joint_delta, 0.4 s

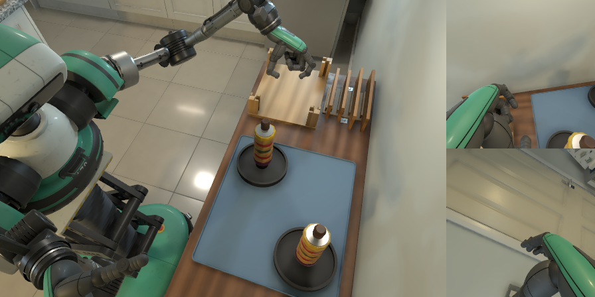R joints 51 -2 -1 139 -20 -87 100, 505 -250 460, 93 32 17, 34 -93 -11, 96, tips 15 -12 123, 21 106 124, 4 106 125, -13 107 122, -28 104 102. L joints 68 62 -20 90 74 -89 36, 565 386 279, 10 -41 -91, -97 -25 1, 32, tips 16 -14 109, 16 -79 109, 7 -44 74, -10 -40 66, -22 -39 60. Torso joints 230. Base. Camera 641 -253 855, -24 53 -82, 94 34 -6

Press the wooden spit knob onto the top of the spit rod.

done
